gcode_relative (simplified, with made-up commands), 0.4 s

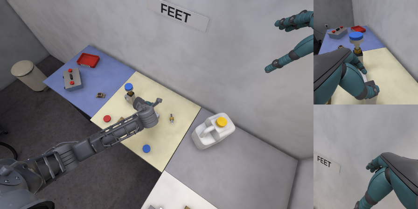R 619 -42 1415, 22 49 -84, 91 22 36, 96, tips 15 -12 123, 21 106 124, 4 106 125, -13 107 122. L 524 303 920, 53 -4 -85, -2 -100 3, 24, tips 27 -20 123, 15 -75 125, 6 -43 74, -10 -40 66. Camera 214 36 1675, 39 26 -88, 55 -84 0

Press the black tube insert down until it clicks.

T1 G91 G1 X0.3 Y-0.3 Z0.2
T2 G91 G1 X2.6 Y-0.4 Z27.2 A0.0 B0.0 C0.0 S26.5
T2 M100 (thumb) -9.7 1.0 0.0
